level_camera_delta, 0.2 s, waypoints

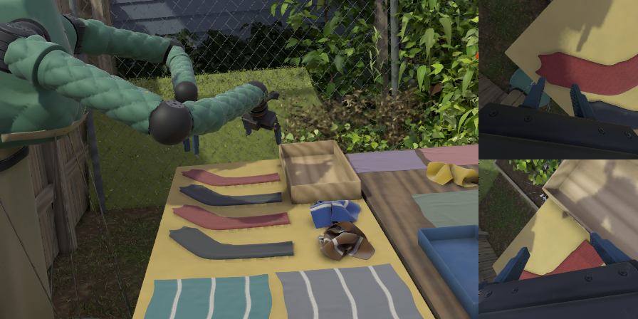R 45 537 2202, 11 82 56, 83 23 -50, 110. L -219 585 2277, 0 100 0, 62 0 -78, 46. Base. Camera 679, -2 27 96, 100 8 0

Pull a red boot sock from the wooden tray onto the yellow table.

R500507487482484495500 L500500500
